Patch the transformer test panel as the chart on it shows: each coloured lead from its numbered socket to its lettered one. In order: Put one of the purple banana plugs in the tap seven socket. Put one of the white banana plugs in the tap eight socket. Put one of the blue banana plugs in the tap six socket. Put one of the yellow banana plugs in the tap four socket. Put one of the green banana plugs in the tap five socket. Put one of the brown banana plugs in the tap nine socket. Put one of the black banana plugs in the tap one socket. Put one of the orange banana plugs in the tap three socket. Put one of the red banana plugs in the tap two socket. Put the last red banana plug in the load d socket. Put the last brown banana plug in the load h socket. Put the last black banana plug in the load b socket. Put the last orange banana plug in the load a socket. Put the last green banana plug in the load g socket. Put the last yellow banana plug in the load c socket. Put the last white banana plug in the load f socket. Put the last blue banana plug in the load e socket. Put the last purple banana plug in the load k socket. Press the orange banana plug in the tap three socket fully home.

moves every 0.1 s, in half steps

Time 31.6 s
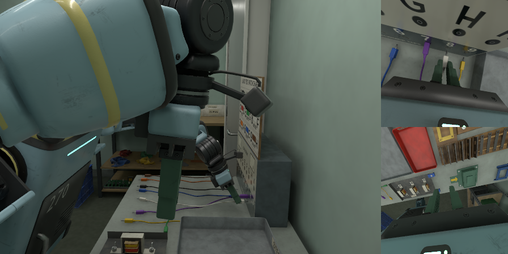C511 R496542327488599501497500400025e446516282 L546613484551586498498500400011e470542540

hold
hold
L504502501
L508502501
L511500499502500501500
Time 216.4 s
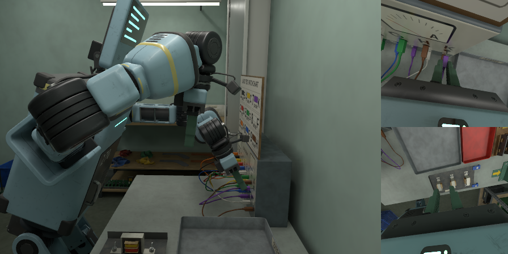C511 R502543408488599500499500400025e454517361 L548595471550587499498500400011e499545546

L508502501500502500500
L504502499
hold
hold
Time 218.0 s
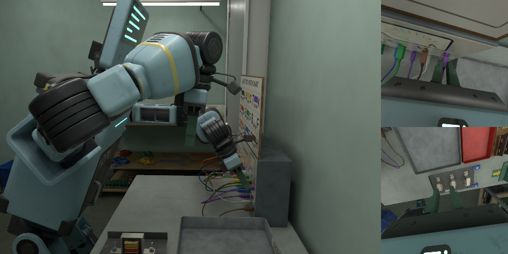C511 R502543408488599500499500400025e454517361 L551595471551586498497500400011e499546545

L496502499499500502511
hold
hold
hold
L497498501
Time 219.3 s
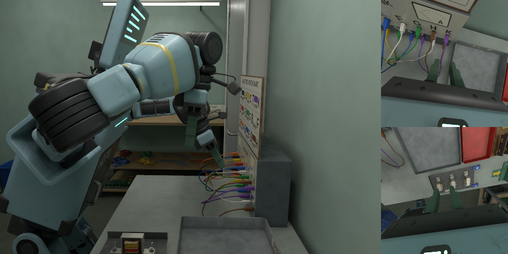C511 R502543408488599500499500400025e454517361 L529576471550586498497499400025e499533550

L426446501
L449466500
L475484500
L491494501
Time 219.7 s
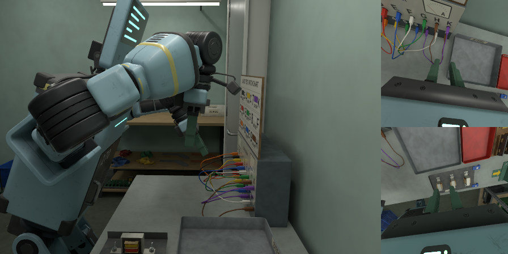C511 R502543408488599500499500400025e454517361 L515566471550586499497500400025e498528549

hold
hold
L508506520
L517510545
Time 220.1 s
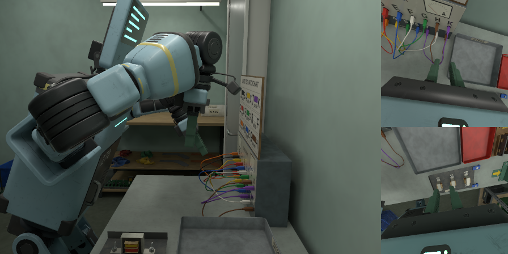C511 R502543408488599500499500400025e454517361 L515566473550587499497500400025e498528550

L529516579
L538520603e497514604
L541524617e488518618
L542524621e479522621
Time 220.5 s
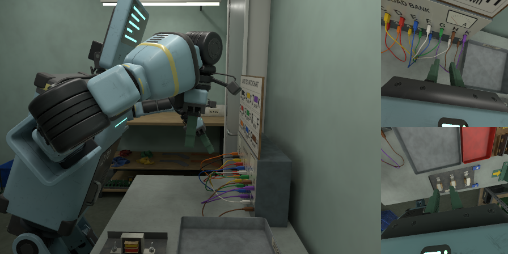C511 R502543408488599500499500400025e454518361 L523570493550587499497500400025e498532571

L542524621e469524618
L543526619501500498500e461524611
L543524619
L541526619
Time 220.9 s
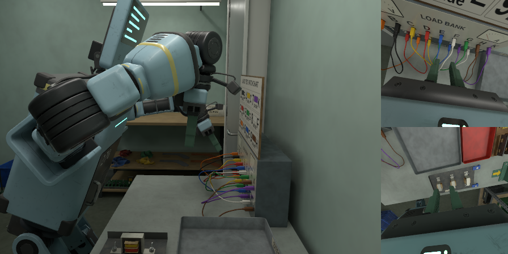C511 R502543408488599500499500400025e454518361 L532576519550586498497500400025e490537596

L543524619
L543530613e443516576
L536546588e458520551
L532560557
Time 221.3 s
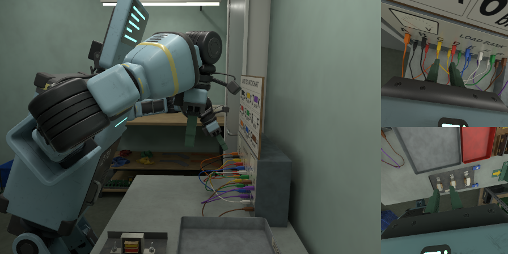C511 R502543408488599500499500400025e454518361 L541583542550586498497499400025e479542612

L525570525
L521568507
L515568499
L515566499
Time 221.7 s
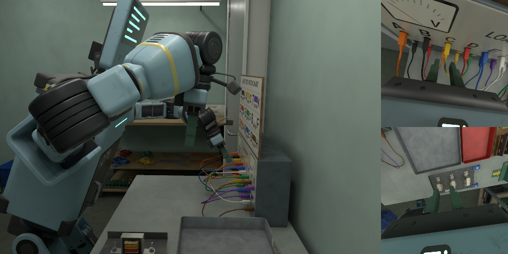C511 R502543408488599500499500400025e454518361 L546598545550587498497500400025e478550613

L513558500e505520491
L511548499
L507526498
hold
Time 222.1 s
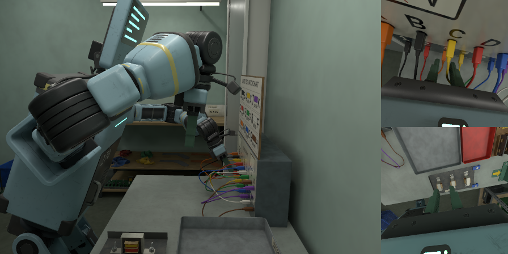C511 R502543408488599500499500400025e454518361 L548608545550587498497500400025e479554611

L500500500
hold
hold
L514518502502498501500
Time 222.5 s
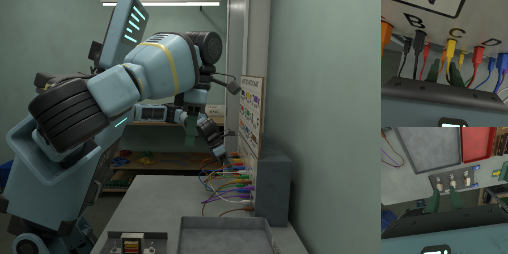C511 R502543408488599500499500400025e454518361 L548608545550586498497500400025e478554611

L527536502
L523536501
L513520500
L506506500500500500500
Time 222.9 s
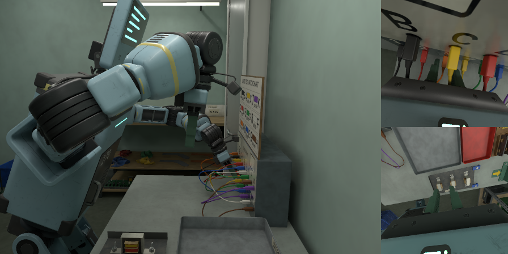C511 R502543408488599500499500400025e454518361 L552614546550587499498500400025e480557609

hold
L500500500
L500500500500500500475
hold
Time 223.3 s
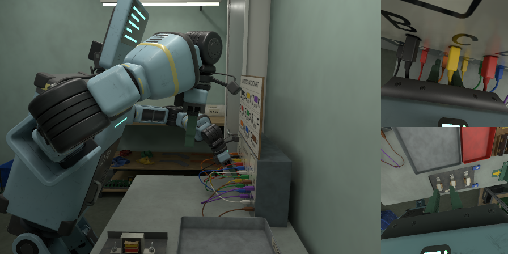C511 R502543408488599500499500400025e454518361 L553614546550587499498501400014e480557609

hold
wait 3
L504500501
L508500501
L516500501
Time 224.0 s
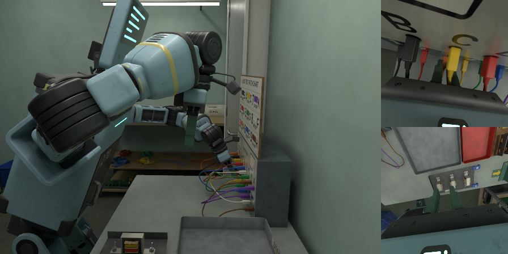C511 R502543408488599500499500400025e454517361 L553614546549587499498500400011e480557608

L523500499
L523500501
L521500501
L510500501
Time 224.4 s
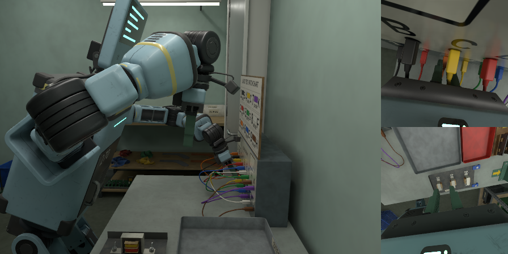C511 R501542408488599500499500400025e454518361 L553614546548588499498501400011e481557608

L499500502
L497500501
L498500499
L498500499
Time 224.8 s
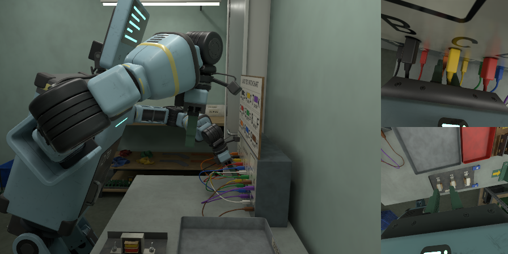C511 R502543408488599500499500400025e454518361 L553614546549587499498500400011e481557608

hold
L498500499500500500514
hold
hold
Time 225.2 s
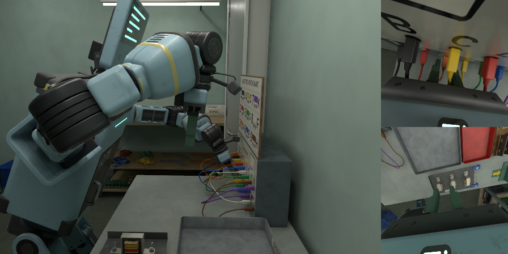C511 R502543408488599500499500400025e454517361 L553614546549587499498500400025e480557609

hold
L497498501
L487482502
L475460500e491476516
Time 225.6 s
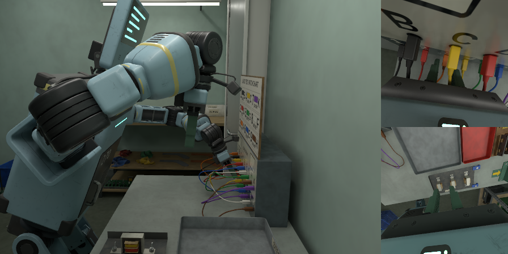C511 R502543408488599500499500400025e454518361 L551613546549587499498501400025e480557609

L466426499e489460520
L462400500e487452521
L458384501500500500500e488448517
L452378499e487446515
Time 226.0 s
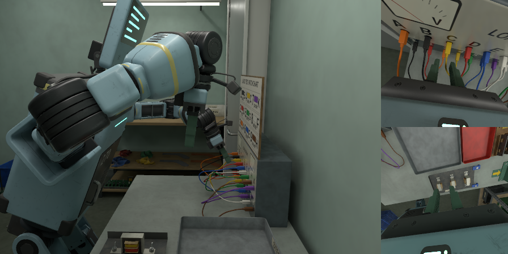C511 R502543408488599500499500400025e454517361 L544593546550587499498500400025e477547614

L436388496e484450516
L426402495e482454515
L434432497e485468512
L453452497e489476509
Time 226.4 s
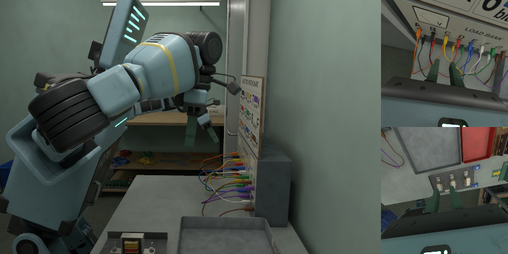C511 R502543408488599500499500400025e454518361 L530573545550587499498500400025e474538617

L475478498
hold
hold
hold
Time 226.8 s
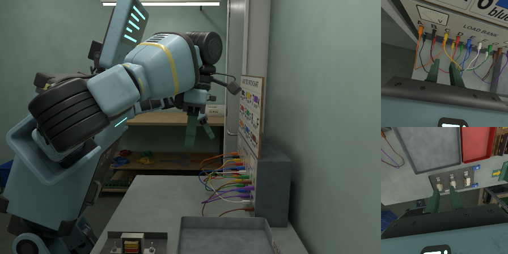C511 R502543408488599500499500400025e454517361 L526570545550587499498500400025e473536617

hold
hold
hold
hold
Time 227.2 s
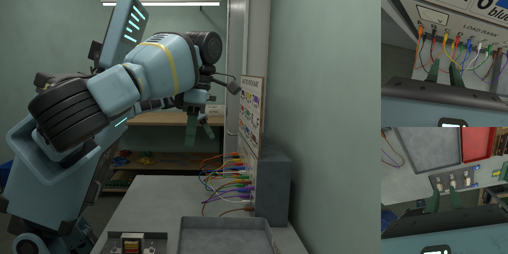C511 R502543408488599500499500400025e454517361 L526570545550587499498500400025e473536617

hold
hold
hold
hold
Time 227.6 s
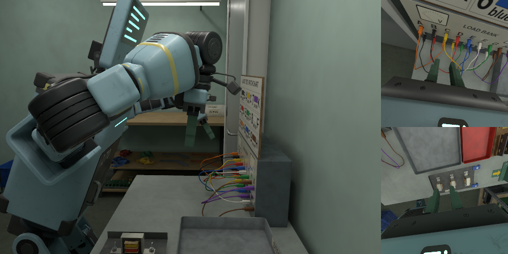C511 R502543408488599500499500400025e454517361 L526570545550587499498500400025e473536617

done
